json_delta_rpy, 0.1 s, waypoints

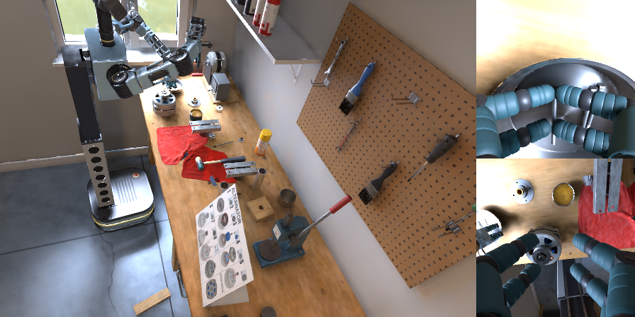R 490 -3 387, 0 0 -100, -21 -98 0, 34, tips 19 -25 131, 19 25 131, -19 24 131, -19 -25 131. L 447 289 17, 0 0 -100, -10 100 0, 0, tips 19 7 109, 19 -9 109, -19 -12 107, -19 4 106. Base. Camera -85 -1414 1281, 41 55 -72, 89 -42 19

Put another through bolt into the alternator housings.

{"right": {"position": {"x": -0.2, "y": -0.6, "z": -0.1}, "rotation": {"roll": 0.1, "pitch": 0.2, "yaw": 0.0}, "thumb": {"thumb_x": 0.1, "thumb_y": -0.2, "thumb_z": -0.3}, "index": {"index_x": 0.0, "index_y": 1.0, "index_z": 0.0}, "middle": {"middle_x": 0.0, "middle_y": -0.1, "middle_z": 0.0}, "ring": {"ring_x": 0.0, "ring_y": -0.4, "ring_z": 0.1}}, "left": {"position": {"x": 0.4, "y": -0.3, "z": 20.1}, "rotation": {"roll": 0.3, "pitch": -0.3, "yaw": 0.0}, "thumb": {"thumb_x": 0.0, "thumb_y": -5.0, "thumb_z": -3.0}, "index": {"index_x": 0.0, "index_y": 5.0, "index_z": -3.1}, "middle": {"middle_x": 0.0, "middle_y": 3.0, "middle_z": -1.0}, "ring": {"ring_x": 0.0, "ring_y": -3.0, "ring_z": -1.0}}, "base": {"forward": 0.3, "left": 0.3, "turn_left": -0.1}}
